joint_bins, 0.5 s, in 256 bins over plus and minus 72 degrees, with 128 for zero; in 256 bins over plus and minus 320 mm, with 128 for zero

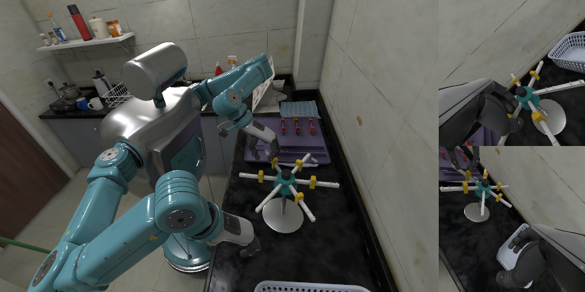R joints 101 61 -59 102 93 -98 13, 490 -309 312, -24 -9 -97, 84 47 -26, 52, tips 15 14 124, 21 80 125, 4 80 125. L joints 123 15 -89 112 75 -99 108, 473 15 292, 2 -2 -100, -97 -22 -2, 23, tips 15 -28 124, 24 -65 126, 7 -66 125. Torso joints 224. Base. Camera 620 -475 766, -42 66 -62, 89 44 -14

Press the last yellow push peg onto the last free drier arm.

127 128 128 128 128 129 128 138 128 128 128 128 128 128 128 128 128 136 166 118 148 133 125 133 60 128 128 128 128 128 128 128 128 128 129 128 128 128
